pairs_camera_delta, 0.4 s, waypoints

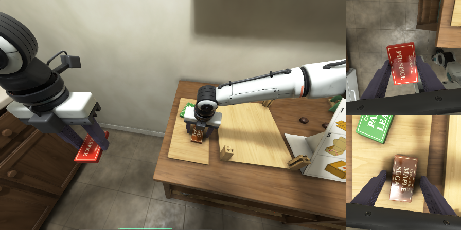R 116 80 609, 6 50 87, 97 19 -17, 76. L -219 81 359, 0 66 75, 100 0 0, 55. Base. Head 0 49. Camera 535, 0 -66 -75

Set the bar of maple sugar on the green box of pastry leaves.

R: position x=+0 y=+0 z=+0 rotation rx=+0.1 ry=+0.0 rz=+0.0 grip=-40 | L: position x=+0 y=+0 z=+0 grip=-13 | head pan=+0.1 tilt=-0.1
